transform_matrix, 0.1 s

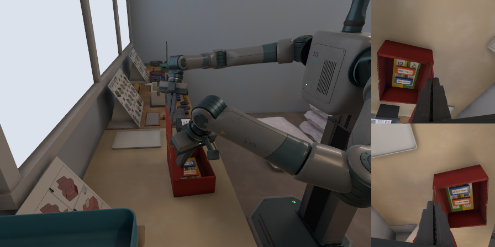R 735 -82 196, 15 47 -87, -95 32 1, 2. L 708 242 194, 23 -44 -87, 87 48 -1, 2. Base. Camera 753 860 644, -8 -89 -45, -100 9 1
right matrix: -0.286 -0.946 0.155 0.735 -0.822 0.325 0.467 -0.082 -0.492 0.006 -0.871 0.196; gripper: 0.002
left matrix: -0.425 0.874 0.234 0.708 0.756 0.485 -0.440 0.242 -0.498 -0.010 -0.867 0.194; gripper: 0.002
base: 0.000 0.000 0.000

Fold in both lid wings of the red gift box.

right matrix: -0.458 -0.853 0.251 0.724 -0.741 0.522 0.422 -0.077 -0.491 0.007 -0.871 0.196; gripper: 0.000
left matrix: -0.585 0.748 0.312 0.698 0.646 0.663 -0.378 0.235 -0.490 -0.020 -0.872 0.194; gripper: 0.000
